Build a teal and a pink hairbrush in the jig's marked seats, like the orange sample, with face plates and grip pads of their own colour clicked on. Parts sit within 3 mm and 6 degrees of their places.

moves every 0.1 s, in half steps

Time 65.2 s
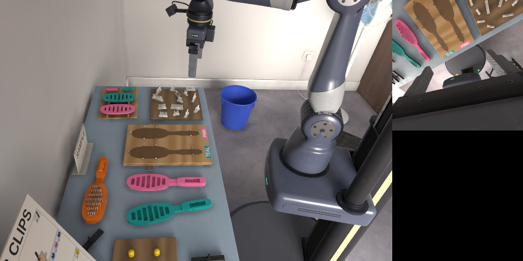C538 R510603461500600500515500599110e591537440

hold
B502497500
B507488500
B513477500
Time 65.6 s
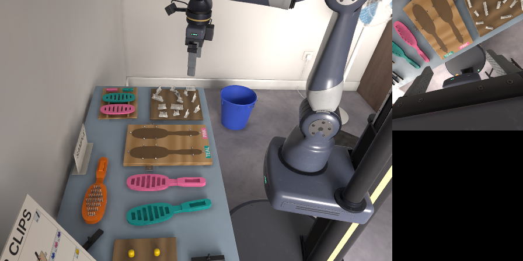C538 R509603462500600500515500599110e590537443

R499500506 B519466500
B524457500
B528451499
B530447499
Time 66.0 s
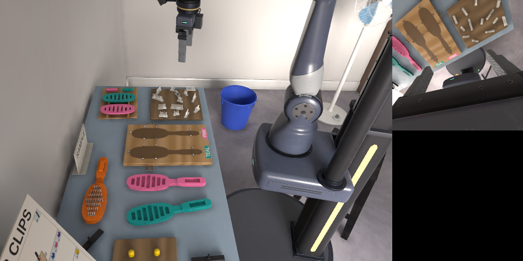C538 R501603485500600500516500599110e583537462

R500500500 B530446500
B529448500
B527452500
B523459500
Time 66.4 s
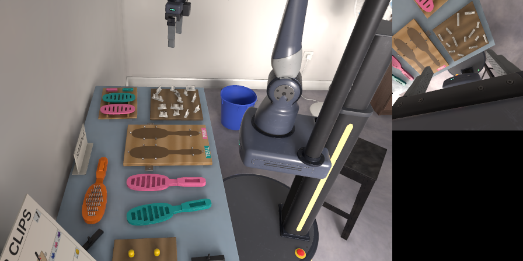C538 R492603509500600500515500599110e574537486

B518468500
B512478499
B506490500
hold
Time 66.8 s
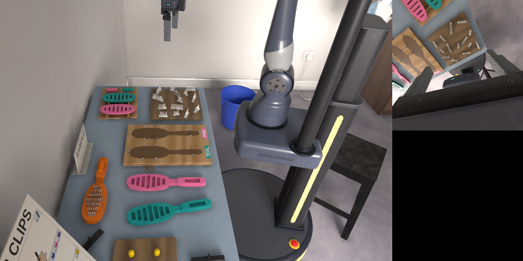C538 R489603518500600500516500599110e570537497

hold
hold
hold
hold
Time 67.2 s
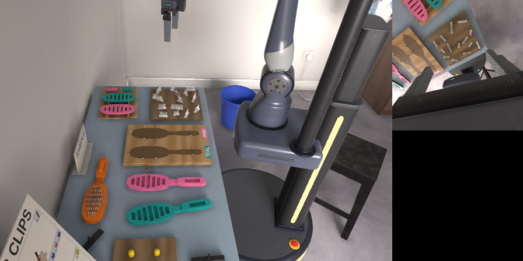C538 R489603517500600500516500599110e570537497

R487500474500498500460
R471500445500494500460
R458500412500490500460
R454498389500488500460
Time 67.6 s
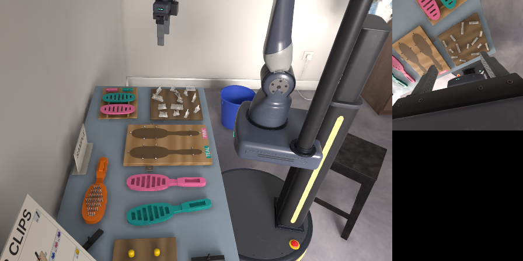C538 R482603503501600500510499599083e566538495

R457500374500488500460
R464500369498488500460
R476500366498488500468
R485502364498488500500
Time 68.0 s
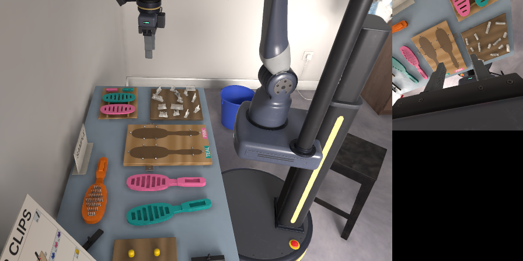C538 R475603478501600501502499600052e557540489

R495508362498488500500
R502516365498488500500
R512524365498488502500
R521532367498490500500
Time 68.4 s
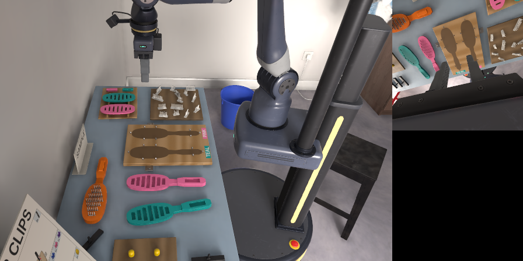C538 R475607444500600501492499600038e552542480

R530536374498490500500
R536542375498490500500
R545548379498490500500
R548554384498490500500
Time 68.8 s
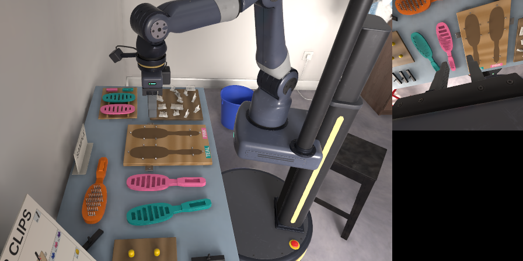C538 R483617417500600501485499599038e550546468

R554560391498490500500
R559566399498490500500
R563574404498492500500
R562582412498492500500
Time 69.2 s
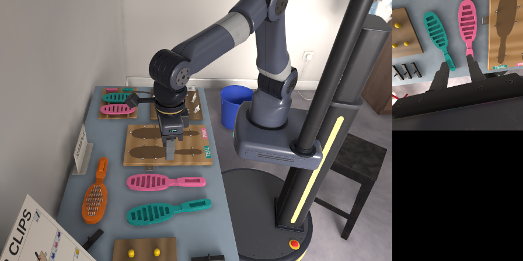C538 R495633395500600501478499598038e550551456

R559592425498492498500
R550600441
R529600470498498500500
R509592494
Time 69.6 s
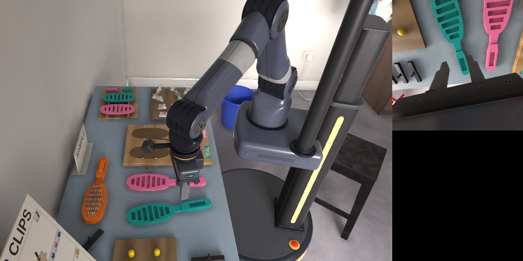C538 R504654384500600501475499597038e549558445

R501570504
R501548504
R500524502
hold
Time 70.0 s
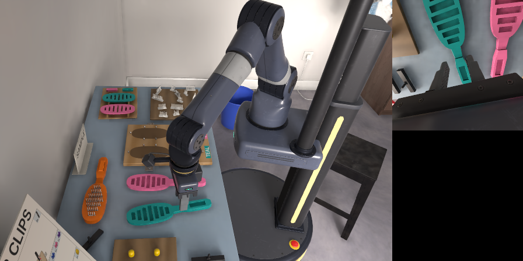C538 R504663384500600500475500597038e547561442

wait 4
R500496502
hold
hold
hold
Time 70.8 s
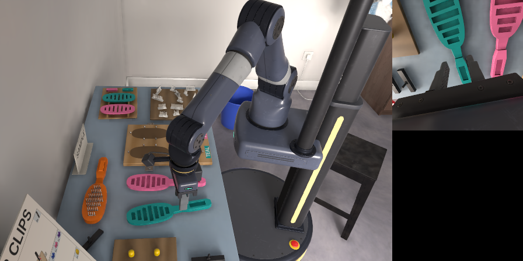C538 R504663384500600500475500597038e547561442

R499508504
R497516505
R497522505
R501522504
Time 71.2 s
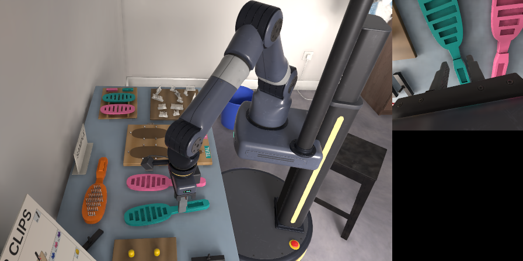C538 R503667385500600500475500597038e546562442

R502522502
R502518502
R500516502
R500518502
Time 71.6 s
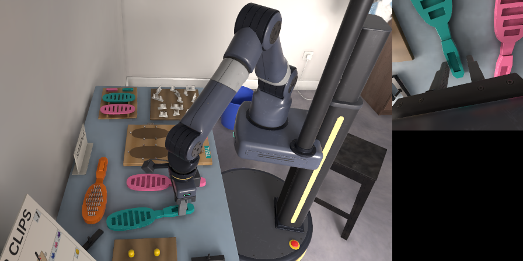C538 R503669384500600499475501597038e545563440

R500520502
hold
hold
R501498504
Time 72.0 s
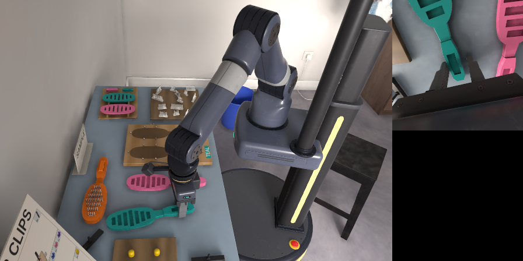C538 R503672384501600500475500597038e544564440

R494462501
R472464491
R449488481
R445500480
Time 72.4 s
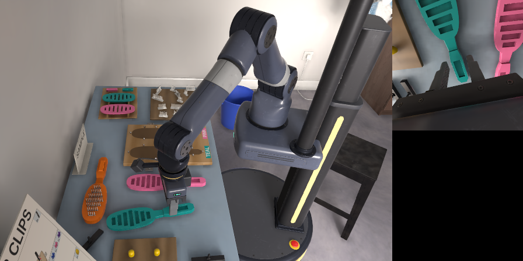C538 R496667382500600500475500597038e542566440

R454500485
R476498491
hold
hold
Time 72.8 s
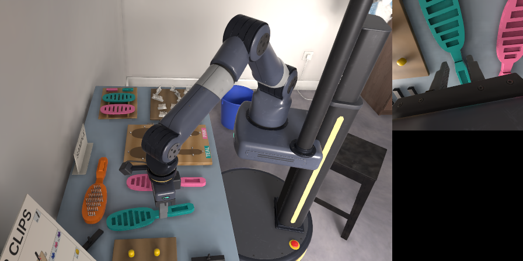C538 R491667380500600500475500597038e539570438

R500498502
hold
R500504502
R500510502
R500514502
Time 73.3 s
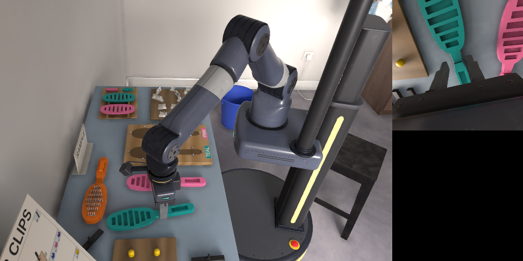C538 R491668380500600500475500597038e539570438

R500516502
R500516502
R502516502
hold
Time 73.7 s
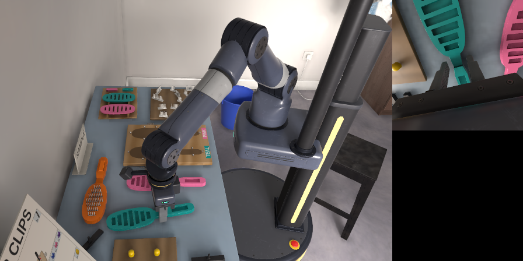C538 R491672380500600500475500597038e538572437

hold
R500498502
hold
R500498502500500500462
hold
